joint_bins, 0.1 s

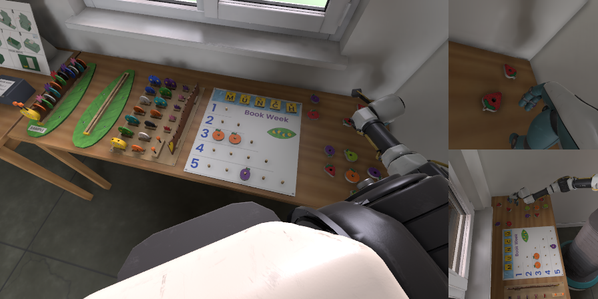R joints -3 52 61 21 -49 68, 311 -728 816, 0 1 -100, 30 -95 0, 49, tips 15 15 124, 24 79 125, 6 79 125, -10 40 66, -21 39 59. Torso joints 411. Base. Camera 55 -31 1497, 46 -18 -87, -36 -93 0

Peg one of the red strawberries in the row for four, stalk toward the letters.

128 128 128 128 128 128 130 128 128 128 128 128 128 128 128 128 128 128 128 128 128 128 128 124 115 132
